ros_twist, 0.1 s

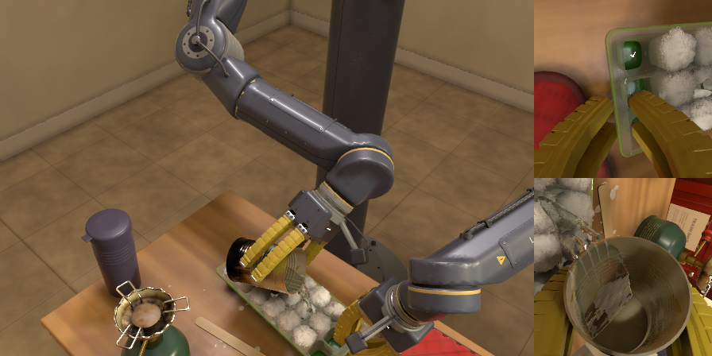R 549 104 110, 66 -35 -66, 66 -14 74, 70. L 533 264 27, 3 -43 -90, -23 -88 41, 12. Camera 1011 404 781, -64 -41 -65, -55 84 1

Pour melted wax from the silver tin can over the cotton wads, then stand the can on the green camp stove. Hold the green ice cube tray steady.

right_twist: {linear: {x: -0.042, y: -0.099, z: 0.006}, angular: {x: 0.00, y: 0.00, z: 0.00}}
right_gripper: {position: 0.060}
left_twist: {linear: {x: 0.000, y: 0.000, z: 0.000}, angular: {x: 0.00, y: 0.00, z: 0.00}}
left_gripper: {position: 0.010}
